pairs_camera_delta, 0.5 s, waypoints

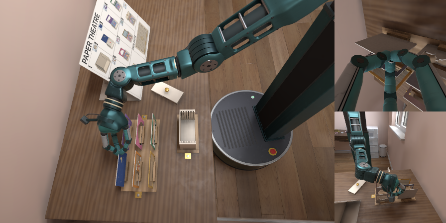R -167 133 701, 6 89 45, 57 -40 72, 0, tips 0 -6 152, 6 3 151, -8 5 153. Base. Camera 788, -10 -40 -91

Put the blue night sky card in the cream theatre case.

position x=-8 y=-34 z=-78 grip=+26 thumb thumb_x=+0 thumb_y=+22 thumb_z=-15 index index_x=-25 index_y=-15 index_z=-22 middle middle_x=+30 middle_y=-18 middle_z=-24 | base forward=+0 left=+0 turn_left=+0.0
